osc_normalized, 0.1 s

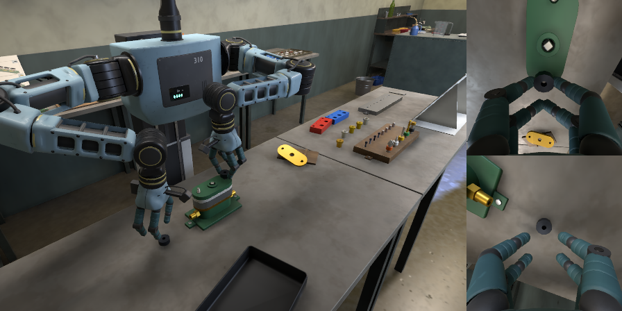R 315 -280 61, -10 -7 -99, 56 -83 0, 39, tips 18 -28 131, 19 27 131, -19 26 131, -19 -27 131. L 322 -33 119, -1 11 -99, -100 -8 0, 21, tips 19 18 131, 19 -19 131, -19 -6 127, -19 4 126. Base. Camera 834 -503 554, -63 60 -49, 70 72 -2

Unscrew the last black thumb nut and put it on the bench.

[0.000, 0.000, 0.000, 0.000, 0.000, 0.000, 0.30, 0.000, 0.000, 0.000, 0.000, 0.000, 0.000, 0.000, 0.000, 0.000, 0.000, 0.000, 0.000, -0.021, -0.010, 0.000, -0.001, -0.001, 0.342, 0.89, 0.000, 0.000, 0.000, 0.000, 0.000, 0.000, 0.000, 0.000, 0.000, 0.000, 0.000, 0.000, 0.000, 0.000, 0.000]
